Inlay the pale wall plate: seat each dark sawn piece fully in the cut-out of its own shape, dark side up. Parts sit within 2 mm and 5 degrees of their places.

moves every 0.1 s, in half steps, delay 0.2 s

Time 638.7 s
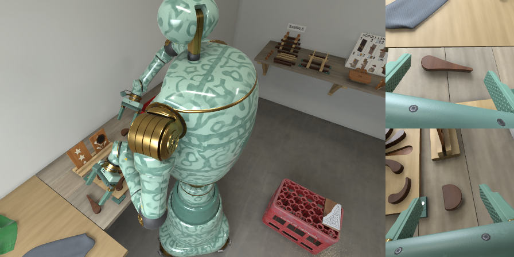C545 R413702456465566434412501547085e480613505 L406701350446568450430498572110e475671316

L493508494
L486518486499498503500
R500500500 L480530480499496503500
L477538479500496500500
L483540483500496500500
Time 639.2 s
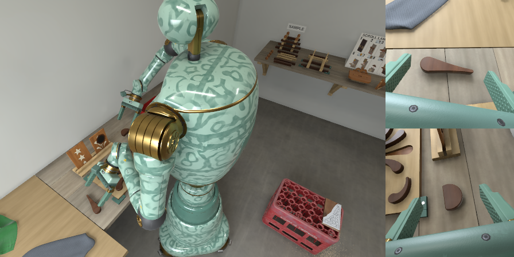C545 R413702456465566434412501547085e480613505 L404703348446567449430498571110e474670315

L490536489
L496528495
L499518498
L500510500
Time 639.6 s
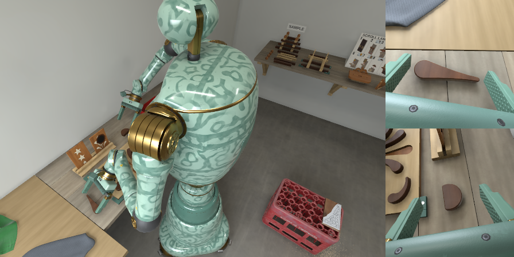C545 R413702456465566434412501547085e480613505 L400711345447567447428498570110e470670313

hold
hold
L502498499500500500482
hold
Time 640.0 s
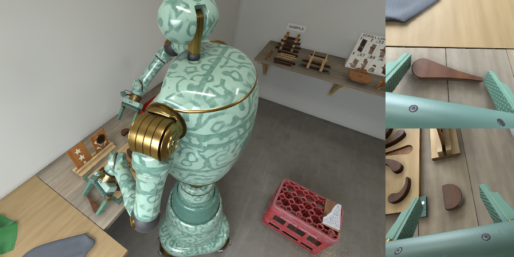C545 R413702456465566434412501547085e480613505 L400714345447567447428498570110e469669313

hold
L500500500
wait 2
L501482502500502500500
L501466504498506501500
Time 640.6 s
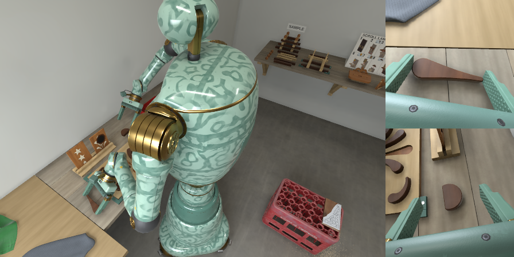C545 R413702456465566434412501547085e480613505 L400714345447567447428498570103e469669313

L503456508497516503500
L504456511494526507500
L504462516495532508500
L504470518495536508500
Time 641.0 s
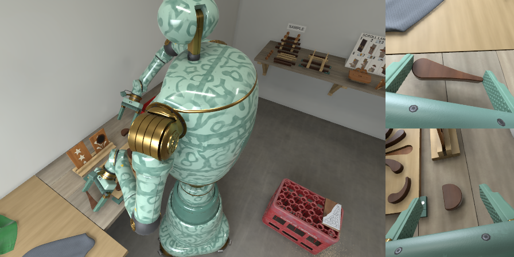C545 R413702456465566434412501547085e480613505 L401707346442565451434498575103e470669311

L505476519495538508500
L503480520495538508500
L504482522496538508500
L504484524498538507500
